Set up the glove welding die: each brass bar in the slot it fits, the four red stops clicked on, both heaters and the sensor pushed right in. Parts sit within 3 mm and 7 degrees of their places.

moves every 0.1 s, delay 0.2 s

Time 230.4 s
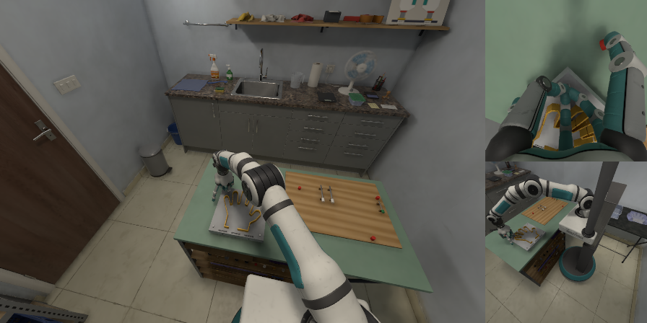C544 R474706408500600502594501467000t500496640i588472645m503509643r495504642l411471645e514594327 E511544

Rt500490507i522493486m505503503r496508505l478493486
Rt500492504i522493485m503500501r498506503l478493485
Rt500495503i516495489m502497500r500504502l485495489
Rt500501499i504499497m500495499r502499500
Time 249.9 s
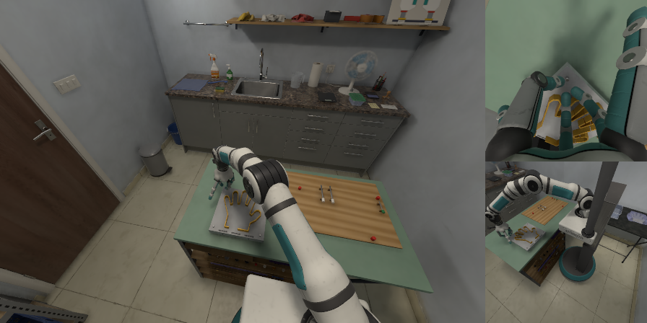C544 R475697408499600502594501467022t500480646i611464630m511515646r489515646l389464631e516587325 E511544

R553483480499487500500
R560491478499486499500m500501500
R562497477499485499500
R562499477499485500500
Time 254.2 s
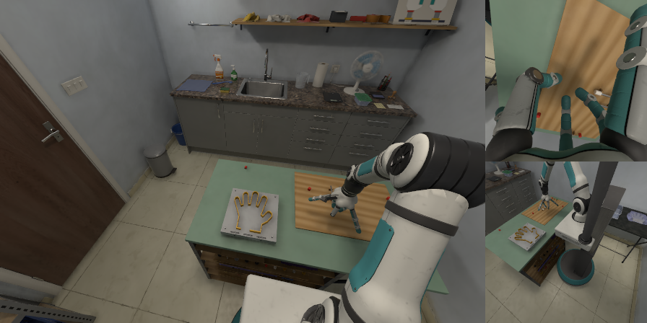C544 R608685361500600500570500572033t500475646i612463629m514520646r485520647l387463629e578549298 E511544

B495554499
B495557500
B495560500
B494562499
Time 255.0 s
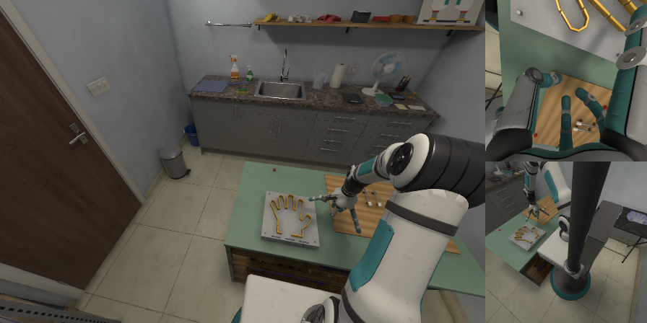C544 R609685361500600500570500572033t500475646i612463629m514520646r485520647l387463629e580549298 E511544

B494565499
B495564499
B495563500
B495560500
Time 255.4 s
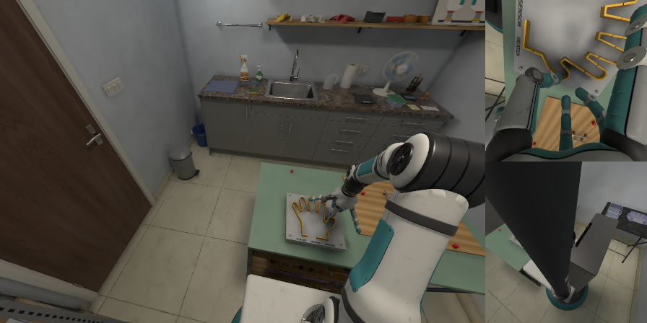C544 R609685361500600500570500572033t500475646i612463629m514520646r485520647l387463629e580549298 E511544

B495557499
B495554499
B495550500
B496545500
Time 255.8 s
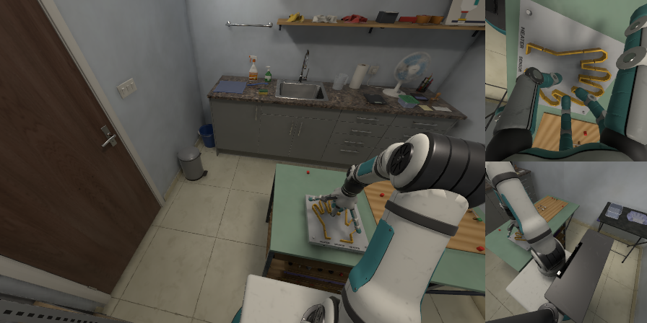C544 R609685361500600500570500572033t500475646i612463629m514520646r485520647l387463629e580549298 E511544

B497540499
B497535499
B497530500
B498524500
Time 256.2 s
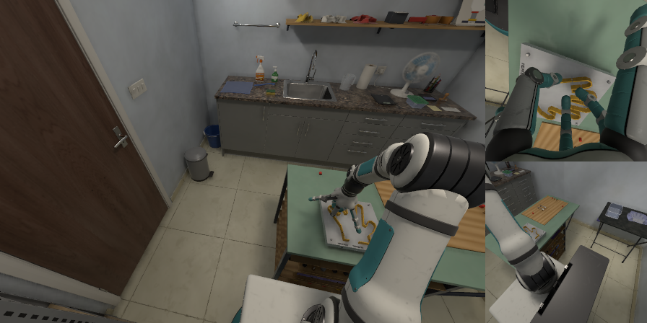C544 R609685361500600500570500572033t500475646i612463629m514520646r485520647l387463629e579549298 E511544

B498518500
B499512500
hold
B500502498
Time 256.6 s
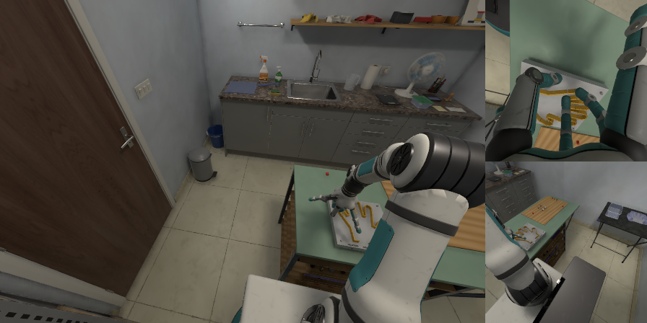C544 R609685361500600500570500572033t500475646i612463629m514520646r485520647l387463629e578549298 E511544

B500505493
B500509486
B500514479
B500518472
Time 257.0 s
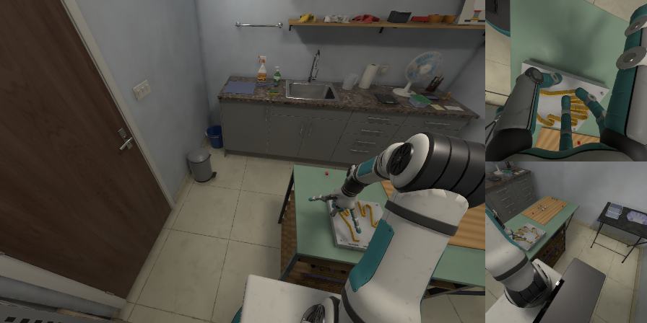C544 R608686361500600500570500572033t500475646i612463629m514520646r485520647l387463629e576549299 E511544

B501522466
B501526460
B501530454
B501534449
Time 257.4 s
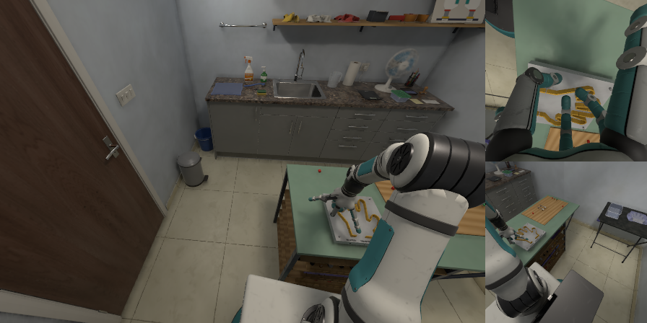C544 R609685361500600500570500572033t500475646i612463629m514520646r485520647l387463629e576549299 E511544

B502537444
B503540439
B503543434
B503545430
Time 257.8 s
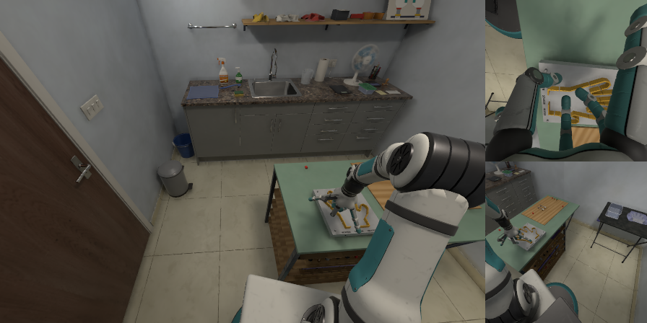C544 R609685361500600500570500572033t500475646i612463629m514520646r485520647l387463629e577549299 E511544

B503547427
B503549424
B503551422
B504552420
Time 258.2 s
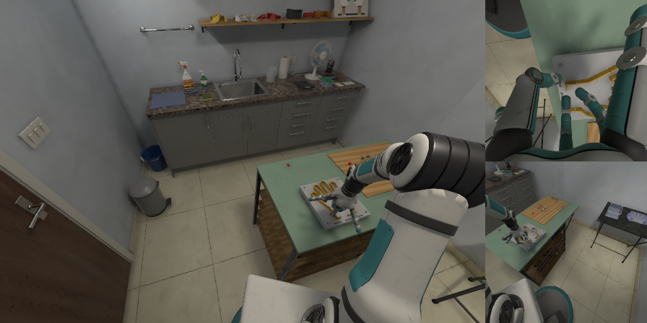C544 R609685361500600500570500572033t500475646i612463629m514520646r485520647l387463629e577549299 E511544

B504553418
B504554417
B504554417
B504553418
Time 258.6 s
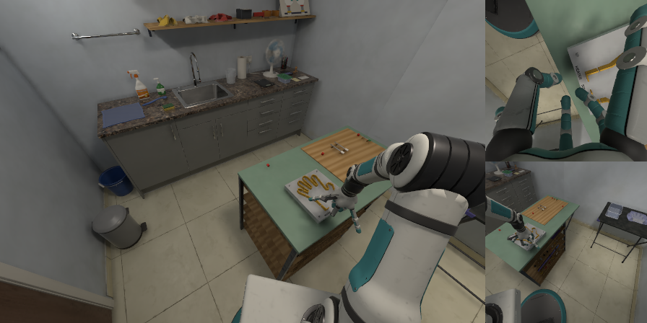C544 R609685361500600500570500572033t500475646i612463629m514520646r485520647l387463629e577549299 E511544

B504553419
B504552420
B504551422
B504549424
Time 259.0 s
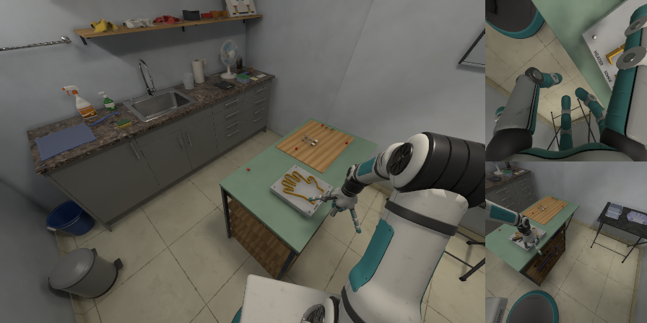C544 R609685361500600500570500572033t500475646i612463629m514520646r485520647l387463629e577549299 E511544

B503547427
B502545431
B502542435
B503539439
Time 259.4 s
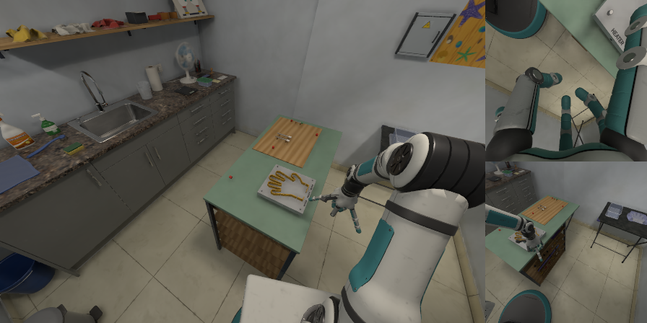C544 R609685361500600500570500572033t500475646i612463629m514520646r485520647l387463629e577549299 E511544

B502536444
B501533450
B501530455
B501526461
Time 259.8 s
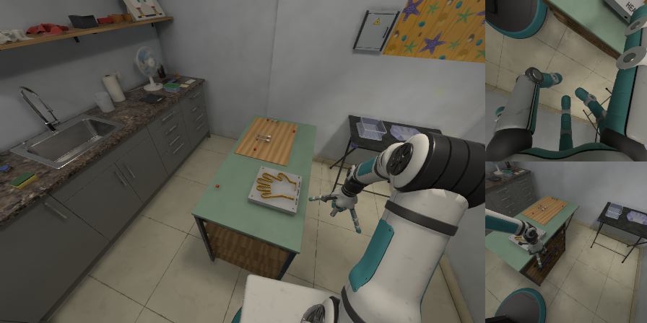C544 R609685361500600500570500572033t500475646i612463629m514520646r485520647l387463629e577549299 E511544

B501521467
B501517473
B500513480
B500509487
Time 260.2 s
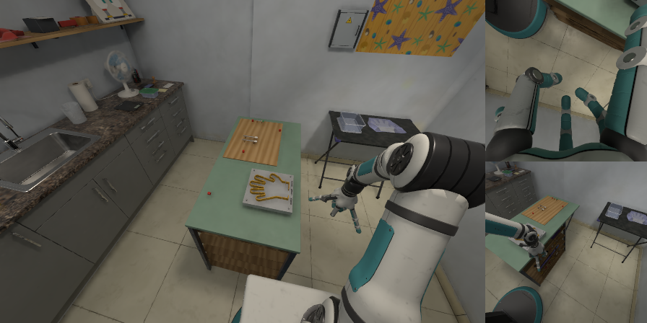C544 R609685361500600500570500572033t500475646i612463629m514520646r485520647l387463629e577549299 E511544

B500504493
B500506498
B500516500
B500530501
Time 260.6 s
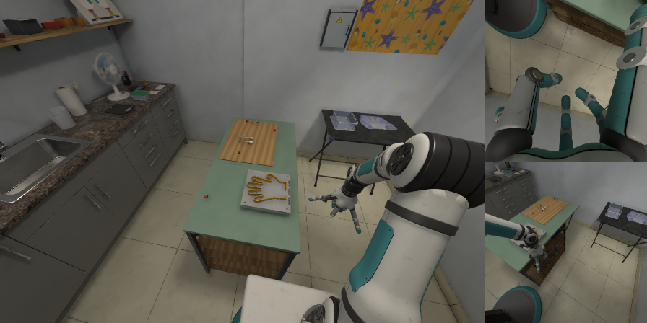C544 R609685361500600500570500572033t500475646i612463629m514520646r485520647l387463629e577549298 E511544

B500543501
B500552500
B500555500
B500552501
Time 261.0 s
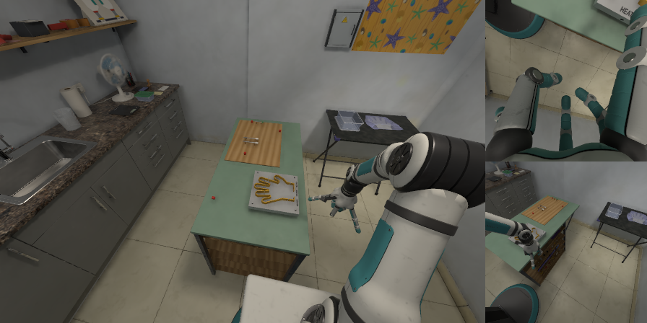C544 R608686361500600500570500572033t500475646i612463629m514520646r485520647l387463629e578549298 E511544

B500545501
B500533500
B500519500
hold
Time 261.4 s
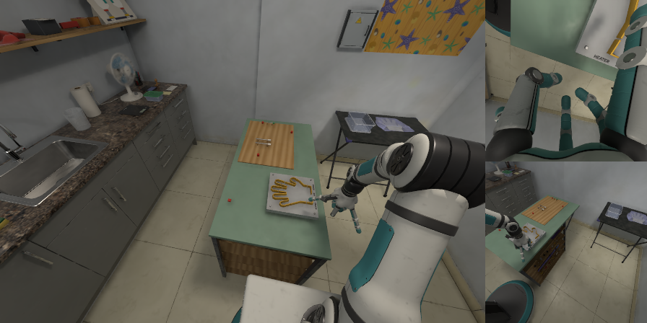C544 R609685361500600500570500572033t500475646i612463629m514520646r485520647l387463629e579548298 E511544

hold
hold
hold
hold
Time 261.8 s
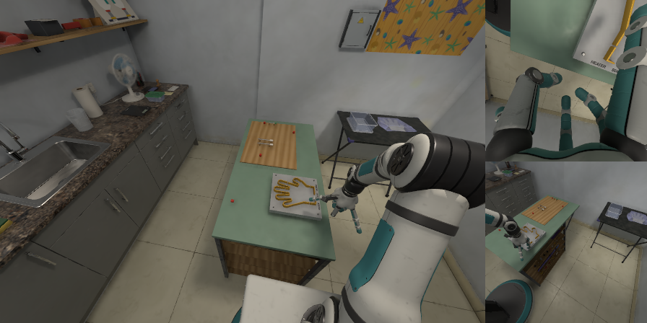C544 R609685361500600500570500572033t500475646i612463629m514520646r485520647l387463629e576549299 E511544

hold
hold
hold
R497499500
R492499501
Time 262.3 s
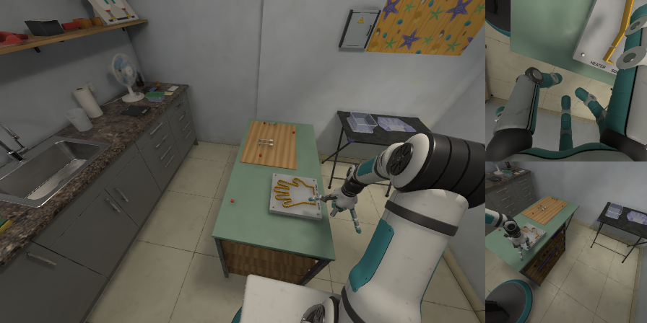C544 R609685361500600500570500572033t500475646i612463629m514520646r485520647l387463629e576549299 E511544

R480499505
R467499509
R453499513
R444499516
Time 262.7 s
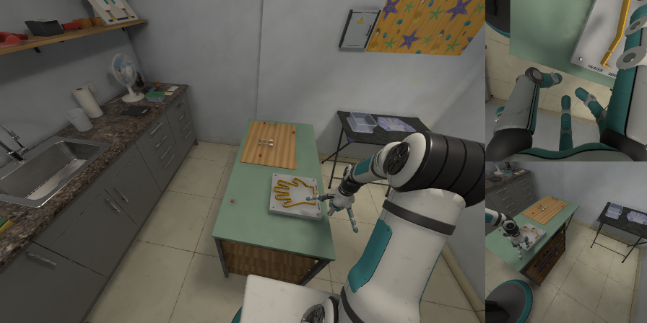C544 R604685362500600500570500572033t500475646i612463629m514520646r485520647l387463629e574548299 E511544

R440499517
R439499517
R439499517500499501500
R439500517
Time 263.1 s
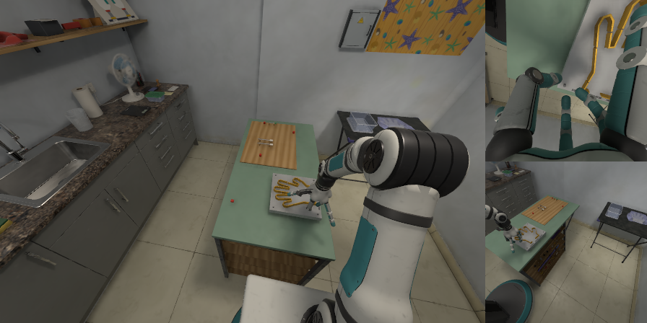C544 R581685369501600500570500572033t500475646i612463629m514520646r485520647l387463629e564548302 E511544

R439500517
R440499518
R440499518
R440499517
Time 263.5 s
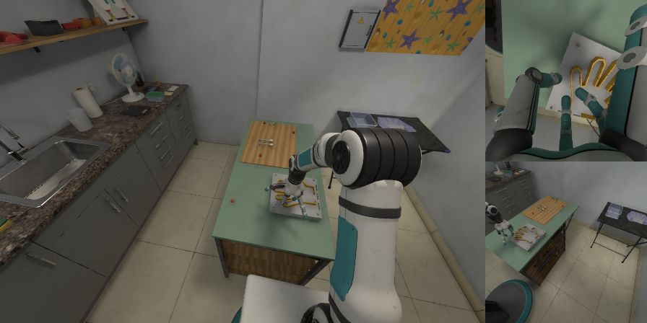C544 R553685377501600499569500572033t500475646i612463629m514520646r485520647l387463629e552550306 E511544

R440499517501499501500
R440499517
R441499516
R444499516
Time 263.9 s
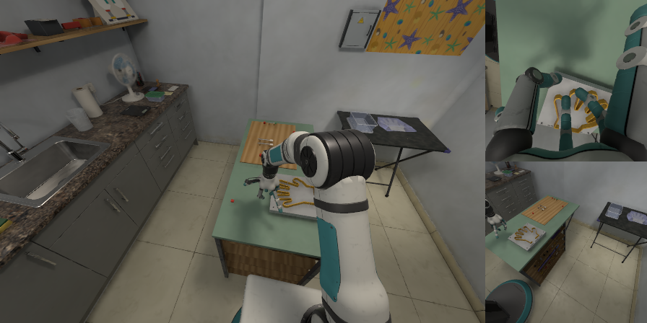C544 R526685385501600500569500573033t500475646i612463629m514520646r485520647l387463629e540554310 E511544

R450503514
R456508512
R464514510
R472519508
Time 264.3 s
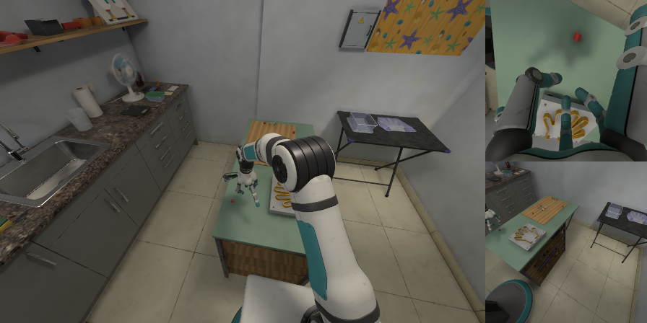C544 R501686392501600500569500573033t500475646i612463629m514520646r485520647l387463629e529563315 E511544

R482522505
R489523502
R494521501
R498519499
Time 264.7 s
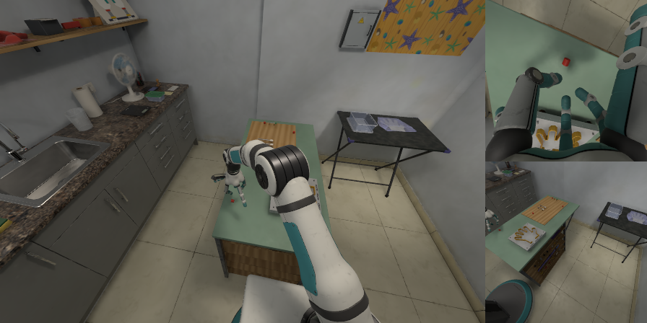C544 R488695396500600500569500573033t500475646i612463629m514520646r485520647l387463629e522573320 E511544

R500513499
R501506499
hold
hold
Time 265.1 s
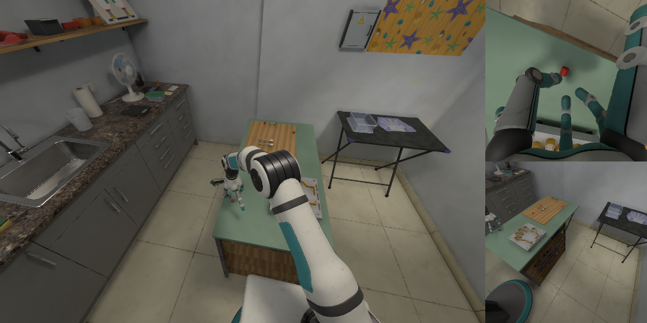C544 R486703397500600500569500573033t500475646i612463629m514520646r485520647l387463629e520578322 E511544

R501499499
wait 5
R501498498
hold
hold
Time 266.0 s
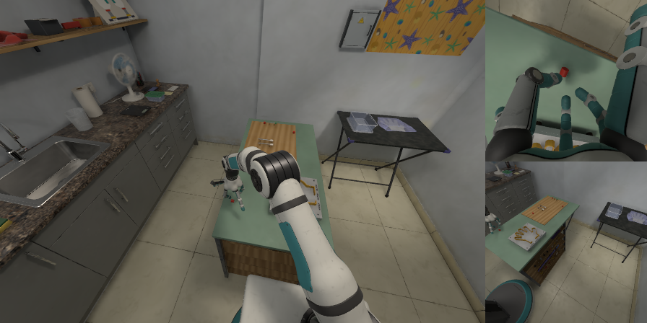C544 R486704397500600500569500573033t500475646i612463629m514520646r485520647l387463629e520579323 E511544

R501499499
hold
R501499499500499500500t500501500m499499500r501499500
R501499499500498500500t500504500m497496500r503496500
R501499499500495500500t500508500m495493500r505493500
R501498498500487500500t500510501m494491500r507491500
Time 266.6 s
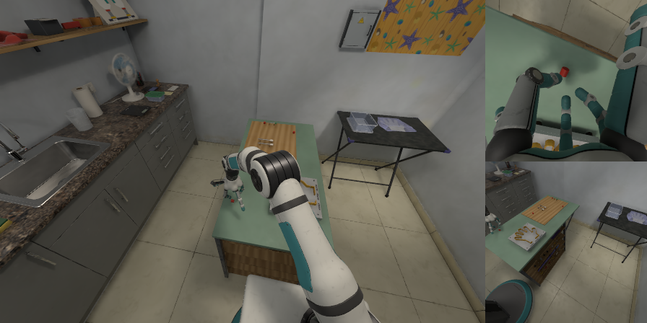C544 R486704397500600500568500573033t500476646i612463629m514520646r485520647l387463629e520579323 E511544

R502498498500478500500t500502499m499498499r502498499
R502499498500470500500t500510495i497501503m494491495r506491495l503501502
R502499498500464500500t500502500i500500499m499498500r501498500l500501500
R502499497500462500500m499498501r502498501l499500499
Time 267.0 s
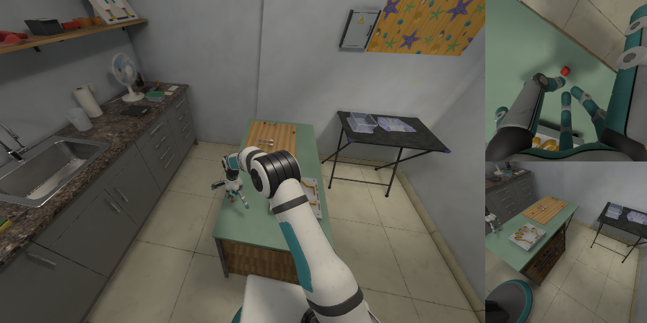C544 R487704397500600500547500588016t500484646i612463629m509513646r491513646l387463629e520578323 E511544

R503498497500461500500t500500503m500500502r500500502
R503498498500461500500t500506497i501500499m496495497r504495497l501500501
R502499498500461500500t500501500i504499497m499500500r501499500l500499500
R502499497500461500500i502499498m500500501
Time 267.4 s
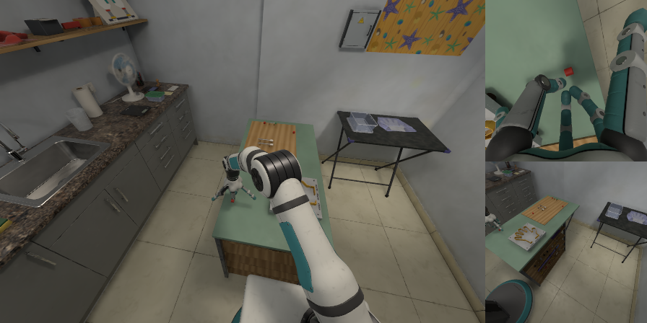C544 R487704396500600500490500599010t500487647i609464633m508510646r492510647l387464629e520578322 E511544

R502499497500461500500i504499496l499500499
R503498498500461500500t500499501
R503498498500461500500m499500500
R502499498500463500500
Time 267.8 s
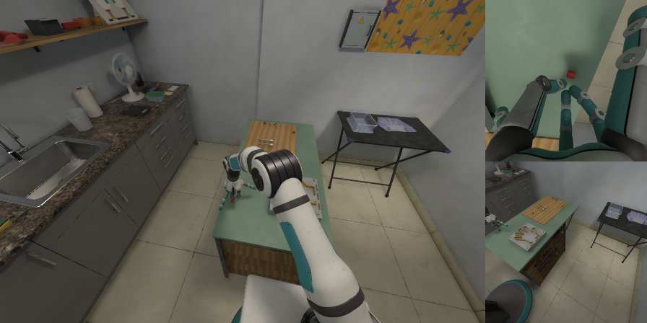C544 R488704395500600500435500576008t500488646i611464630m508510647r493510647l387463629e520577322 E511544

R502501498500468500500
R502507498500476500500
R501512498501485500500
R501517499501493500500
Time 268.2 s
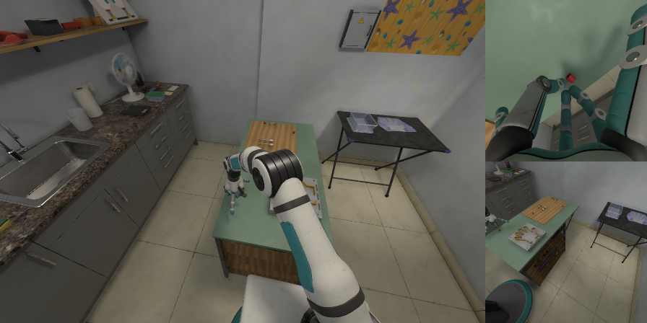C544 R489705395500600500406501533008t500488647i613464629m508510647r493510647l387464629e521577322 E511544

R501518499500498500500
R501513499
R501507498
R501504498
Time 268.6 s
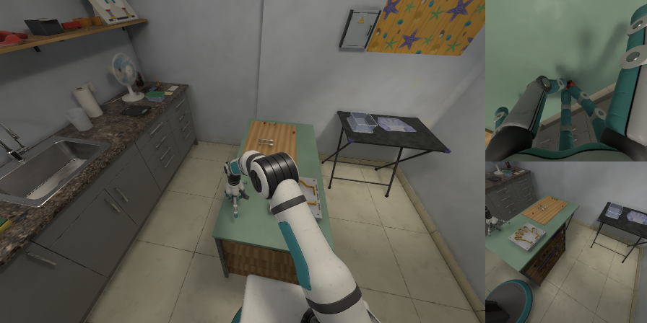C544 R489712395501600500403501523008t500488647i613464629m508510647r493510647l387464629e520581324 E511544

R500504499
hold
hold
R503503498500500500500
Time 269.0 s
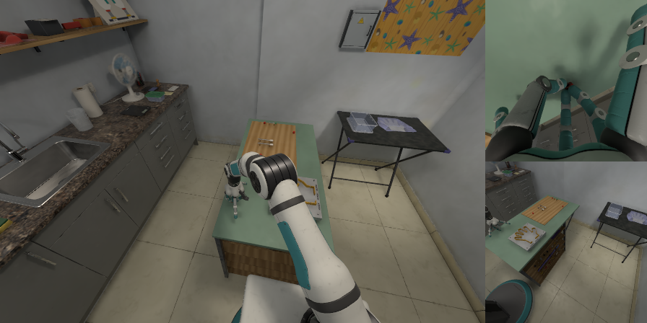C544 R488714395500600500403500523007t500488647i613464629m508508646r493508646l387464629e519583325 E511544

R505503498m499502501r500502501
R506503497m499503501
R506503497r500502501
R505503497m499503501
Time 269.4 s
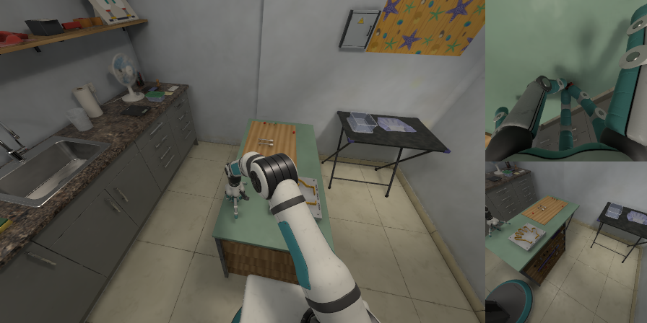C544 R489714395500600500403500523007t500488647i613464629m508508646r493509646l387464629e520583325 E511544

R504503498r499503502
R503502498m499505502r499504502
R503500498m499501501r500501501
R504499498r501500499
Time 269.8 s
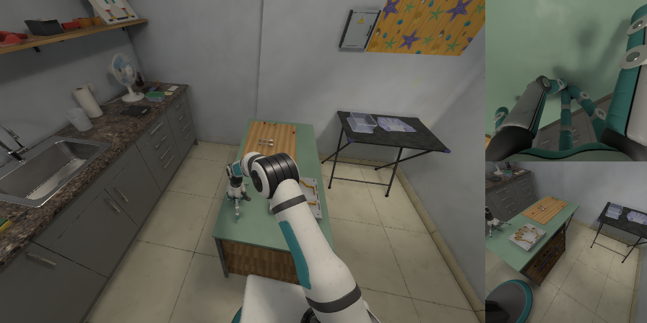C544 R491715394500600500403500523008t500488647i613464629m507510647r492510647l387464629e520583325 E511544

R504500498m500498499r501499499
R503500498m500499499
R503500498
R504501498
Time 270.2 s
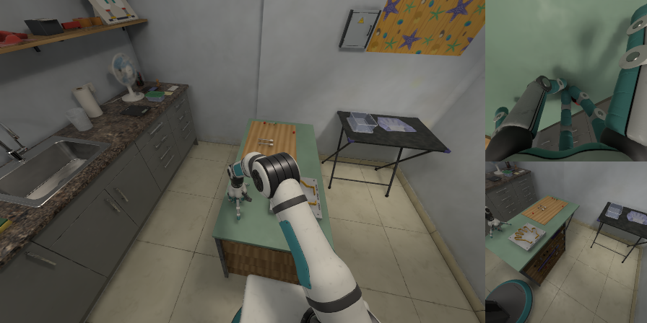C544 R492715394500600500403500523009t500488647i613464629m507510647r492510647l387464629e521582325 E511544

R504501498
R503501498
R503500499t500498500m501501500r500501500
R503498499t500495500m503504500r497504500
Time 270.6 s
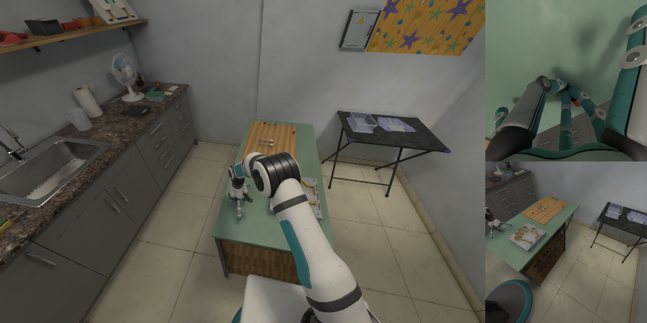C544 R494716393500600500403500523009t500488647i613464629m507510647r492510647l387464629e521582325 E511544

R503496499t500492500m505507500r495506500
R502493499t500490500m506509500r494509500
R501491498t500492500m505507500r495507500
R500484498
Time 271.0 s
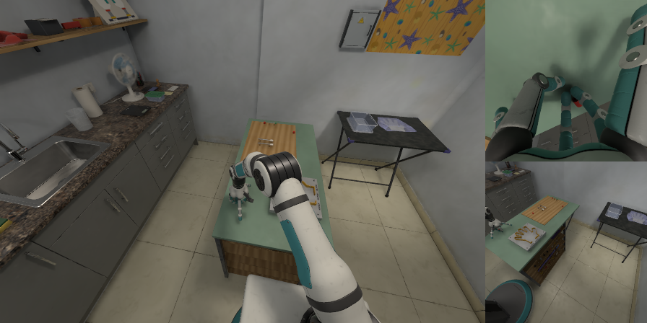C544 R495716393500600500403500523019t500482647i613464629m510514647r490514647l387464629e522582325 E511544

R498476499
R494472501t500499500m501501500
R490474502
R490481502
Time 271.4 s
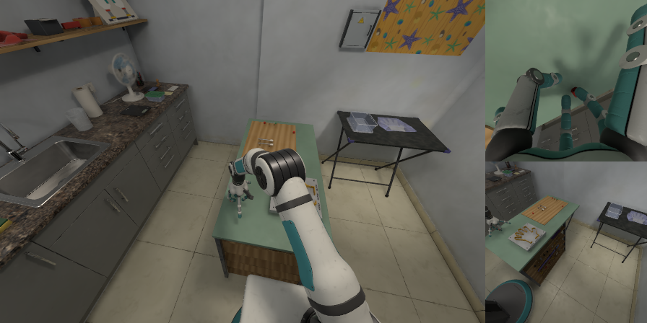C544 R494708393500600500403500523032t500476647i613464629m514520647r486520647l387464629e523577323 E511544

R492489501
hold
hold
hold
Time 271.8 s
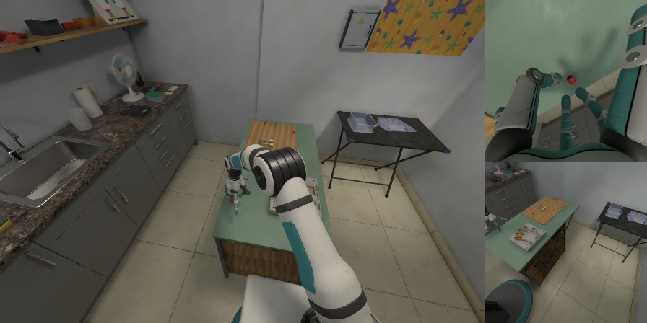C544 R490701395500600500403500523033t500475647i613464629m515520647r486520647l387464629e522574321 E511544

R498500500500501500500t500504500m498497500r502497500
R495503501500503500500t500507500m496495500r504494500
R492511502500505500500t500510500m494492500r506492500
R491518503500506500500t500504500m496495500r502497500
R493521502500504501500t500508497i498500502m496494497r504494497l502500502
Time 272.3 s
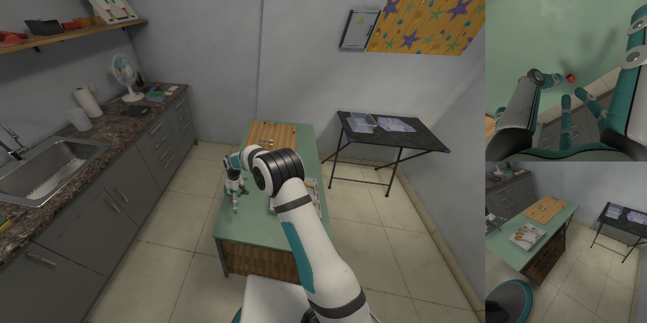C544 R488702395500600500403500525028t500478647i613464629m513518647r487518647l387464629e521576321 E511544

R497521500t500502500i500499500m499499500r501498500l500500501
R500515499t500504500i500499500m498497500r503496500
R501508499t500505497i498501501m497495497r503496497l502500501
R501505498t500500501i500501500m500500501r501500500l500500499
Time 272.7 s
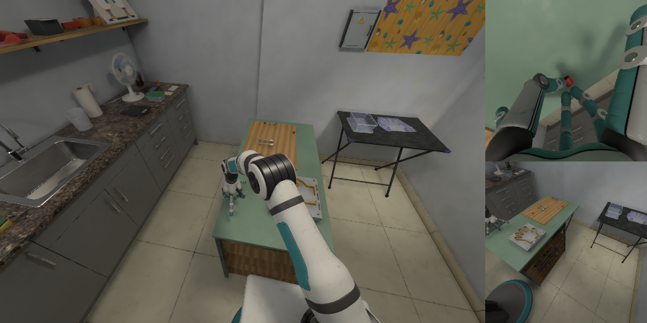C544 R485711396500600499405500531012t500487645i612463630m509512645r491512646l387463629e518583324 E511544

R501504498t500499500m500501500r500501500
Rt500505498i499500501m497496498r504496498l498500498
Rt500514492i495501504m493491494r507490494l501500501
R503502498t500514491i494502505m492490493r508490493l504501503
